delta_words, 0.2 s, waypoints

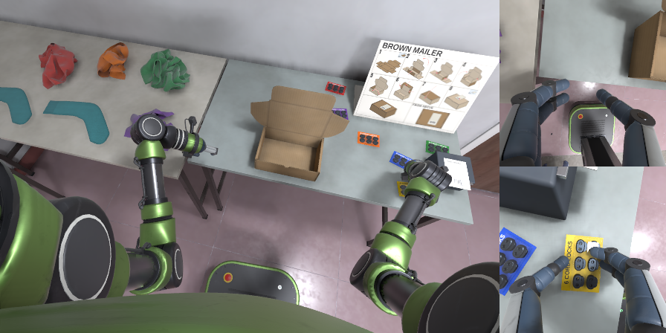R 609 838 348, 44 90 -7, 4 -10 -99, 38, tips 0 -29 145, 12 19 144, -12 33 147. L -158 728 438, 20 93 31, 97 -14 -21, 39, tips 0 29 145, 12 -28 147, -12 -27 146. Base. Camera 1642, 0 89 46, 100 0 0

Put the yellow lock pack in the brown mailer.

R left 72 up 44 away 23 ccw 9 close 14t500512497i500500500m500484497 L away 1 tipaway 0 open 1t500500500i500500500m500501500 B500500500
